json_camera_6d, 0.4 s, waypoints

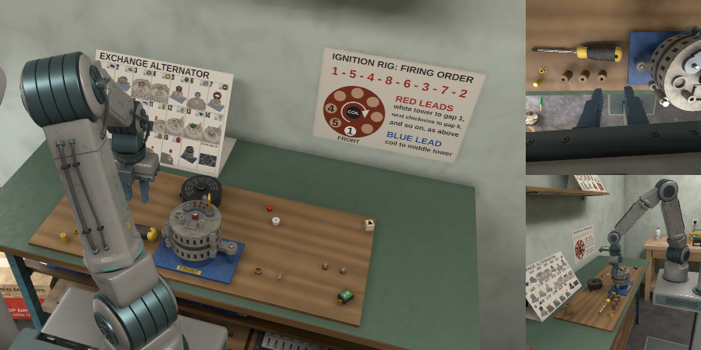R -292 48 1276, -4 75 66, 98 15 -11, 28. Base. Camera 1087, 4 -74 -67
{"arm": {"position": [-0.292, 0.048, 1.276], "rotation": [0.183, -0.648, 0.740, 0.982, 0.151, -0.111], "gripper": 0.028}, "base": [0.000, 0.000, 0.000]}

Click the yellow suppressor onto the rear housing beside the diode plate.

{"arm": {"position": [-0.428, 0.092, 1.323], "rotation": [0.122, -0.655, 0.746, 0.991, 0.116, -0.061], "gripper": 0.028}, "base": [0.000, 0.000, 0.000]}
